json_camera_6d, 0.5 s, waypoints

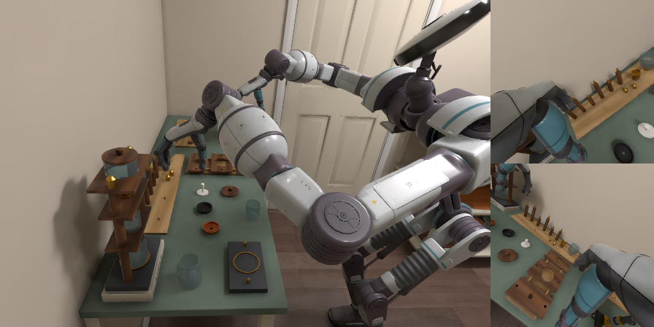R 9 -224 1321, -7 87 49, -98 3 -19, 119, tips 21 -14 152, 30 130 154, 6 130 155. L -192 1 925, -6 87 48, 100 7 1, 92, tips 22 -2 153, 33 -113 155, 9 -114 154. Base. Camera 679, 8 -87 -49
{"right": {"position": [0.009, -0.224, 1.321], "rotation": [0.181, 0.497, -0.849, -0.981, 0.027, -0.194], "gripper": 0.119, "thumb": [0.021, -0.014, 0.152], "index": [0.030, 0.130, 0.154], "middle": [0.006, 0.130, 0.155]}, "left": {"position": [-0.192, 0.001, 0.925], "rotation": [0.025, -0.481, 0.876, 0.998, 0.067, 0.008], "gripper": 0.092, "thumb": [0.022, -0.002, 0.153], "index": [0.033, -0.113, 0.155], "middle": [0.009, -0.114, 0.154]}, "base": [0.000, 0.000, 0.000]}

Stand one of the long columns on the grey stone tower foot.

{"right": {"position": [0.009, -0.224, 1.321], "rotation": [0.181, 0.496, -0.849, -0.981, 0.027, -0.194], "gripper": 0.119, "thumb": [0.021, -0.014, 0.152], "index": [0.030, 0.130, 0.154], "middle": [0.006, 0.130, 0.155]}, "left": {"position": [-0.302, 0.015, 0.938], "rotation": [0.167, -0.463, 0.870, 0.983, 0.145, -0.111], "gripper": 0.053, "thumb": [0.022, -0.022, 0.153], "index": [0.033, -0.093, 0.155], "middle": [0.009, -0.093, 0.154]}, "base": [0.000, 0.000, 0.000]}
